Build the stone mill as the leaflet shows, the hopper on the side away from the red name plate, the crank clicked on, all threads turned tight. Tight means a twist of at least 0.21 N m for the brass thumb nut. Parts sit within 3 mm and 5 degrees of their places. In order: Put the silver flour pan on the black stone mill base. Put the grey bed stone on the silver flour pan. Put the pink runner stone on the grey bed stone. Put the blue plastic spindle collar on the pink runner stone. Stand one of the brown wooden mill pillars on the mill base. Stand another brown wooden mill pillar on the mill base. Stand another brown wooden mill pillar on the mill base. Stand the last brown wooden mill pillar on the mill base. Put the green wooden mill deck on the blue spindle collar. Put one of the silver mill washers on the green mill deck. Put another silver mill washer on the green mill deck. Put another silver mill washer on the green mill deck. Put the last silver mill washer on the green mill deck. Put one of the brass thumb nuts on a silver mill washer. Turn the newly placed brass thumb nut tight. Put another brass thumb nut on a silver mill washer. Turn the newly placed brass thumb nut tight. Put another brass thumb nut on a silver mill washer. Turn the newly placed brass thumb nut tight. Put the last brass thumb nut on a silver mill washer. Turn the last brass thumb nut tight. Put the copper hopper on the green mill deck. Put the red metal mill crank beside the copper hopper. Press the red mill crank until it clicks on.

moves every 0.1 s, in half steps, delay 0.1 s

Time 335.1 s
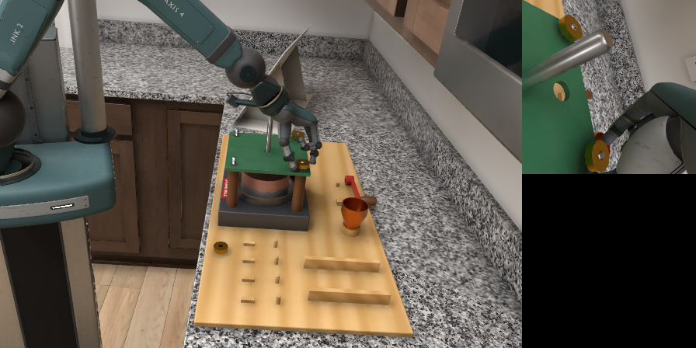C529 R530618477521594473584496554021t515521624i515572626m507543574e424520462

R500498500495494497500
R500500500
hold
hold
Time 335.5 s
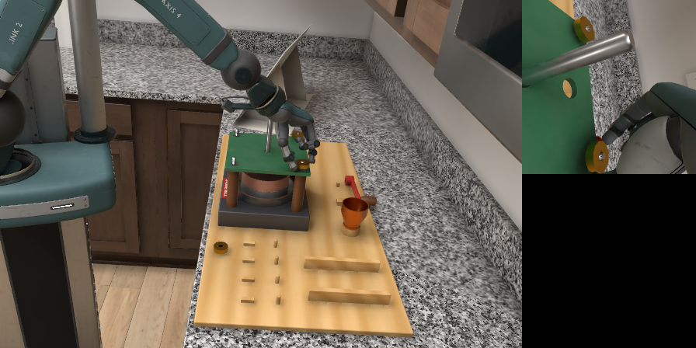C529 R530618477528591468579497561021t515521624i515572626m507543574e424519462

hold
Rt500505500i500495500
hold
Ri500495500
Rt500504500i500494500
Rt500501500
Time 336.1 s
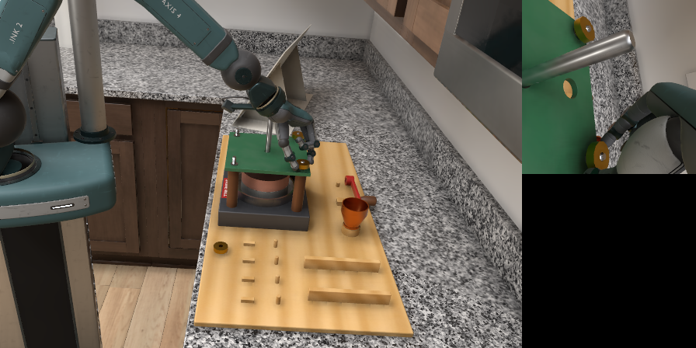C529 R530619477528591468579497561015t515526624i515567626m507543574e424519462

Rt500504499i500494498
Rt502522493i503478492m500500498
Rt504537484i506465482m500500497
Rt505543479i508460477m500500497
Rt505541479m500500497
Rt505542479i508459477m500500497
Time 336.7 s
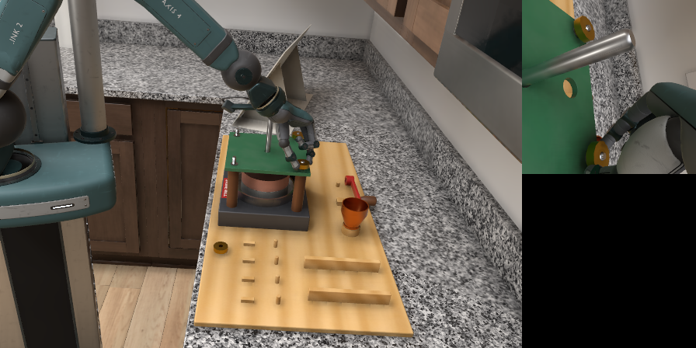C529 R530619477528591468579497561010t516529624i516564625m507543571e424519462

Rm500500497
Rm500500497
R500498500502502500500
R500498500507506503500m500500497
R500498500509512507500
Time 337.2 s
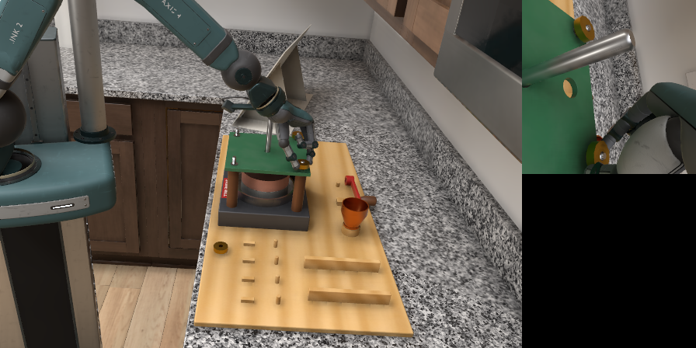C529 R530619477528591469580496560010t516529624i515564625m507543567e424519462

R502498498511514508500t505541479m500500497
R502498498513516508500
R502498498513516506500
R502498498513516506500m500501499
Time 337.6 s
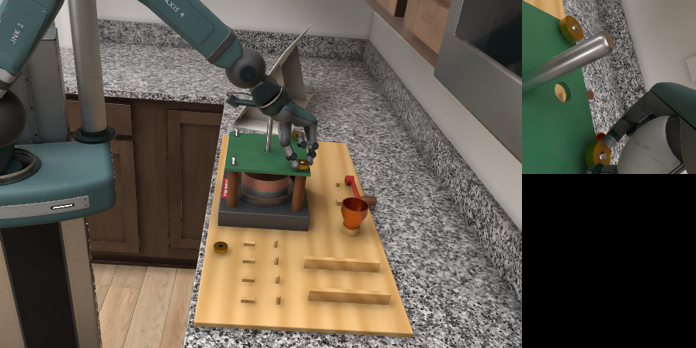C529 R530619477520594474585497552010t514529624i515564625m507543564e425520462

R501498496513518506500
R501498496511516506500
hold
hold
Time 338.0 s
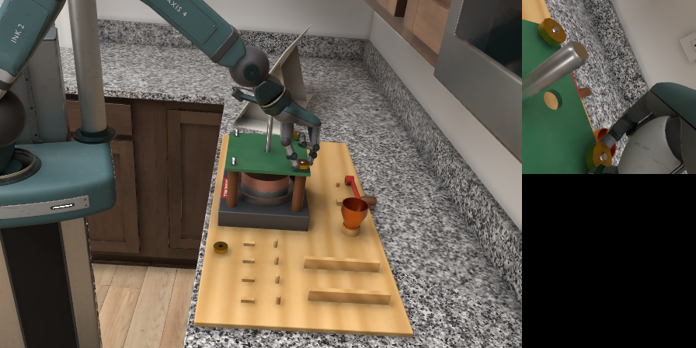C529 R530619477513597481591496541010t511529624i516564625m507544563e425520461

R501498496504506501500t511542479m500501500
R501498494509514505500
R501498494513516506500
R501498494513516504500
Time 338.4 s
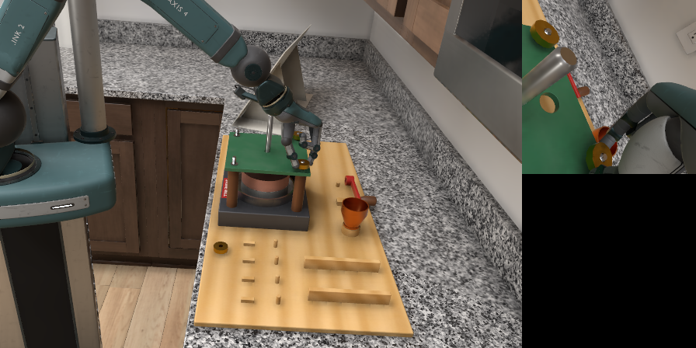C529 R530619477510598484593496537011t511529624i516564625m507545563e426520461

R501498494513518504500
R501498492511516504500
R501498492507510503500t515542479i508460478
hold
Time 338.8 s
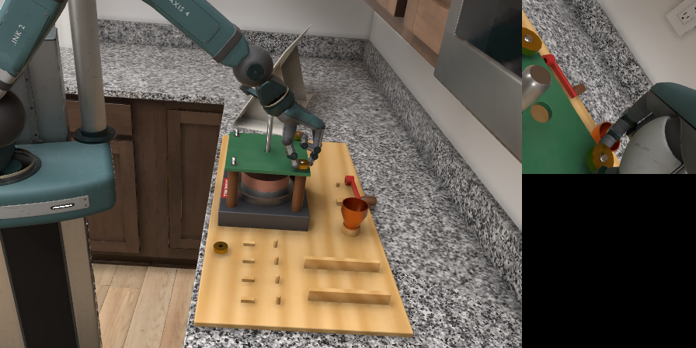C529 R530619477506599491597496525010t508529623i516564625m507545563e426520461

hold
R499498494506508501500t516542478
R501498492510514502500
R501498492512518502500
